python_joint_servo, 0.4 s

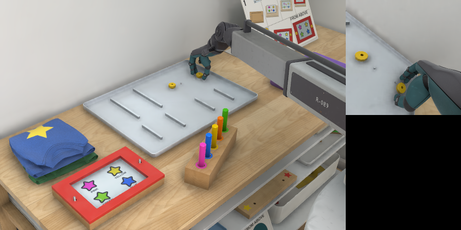R joints 25 82 301 16 -48 -27, 864 -315 19, -1 0 -100, 100 -8 -1, 39, tips 15 21 122, 24 74 123, 6 75 123, -9 31 78, -18 32 70. Torso joints 590. Base. Camera -114 811 842, 58 -59 -56, -70 -72 3
arm.servo_j([0.428, 1.429, 0.301, 0.276, -0.838, -0.473])
arm.gripper.move(0.039)
arm.move_thumb(0.015, 0.021, 0.122)
arm.move_index(0.024, 0.074, 0.123)
arm.move_middle(0.006, 0.075, 0.123)
arm.move_ring(-0.009, 0.031, 0.078)
arm.move_little(-0.018, 0.032, 0.070)
torso.move(0.590)
base.move(0.000, 0.000, 0.000)

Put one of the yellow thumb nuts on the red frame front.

arm.gripper.move(0.027)
arm.move_thumb(0.015, 0.027, 0.122)
arm.move_index(0.024, 0.070, 0.123)
arm.move_middle(0.006, 0.068, 0.123)
arm.move_little(-0.018, 0.032, 0.071)
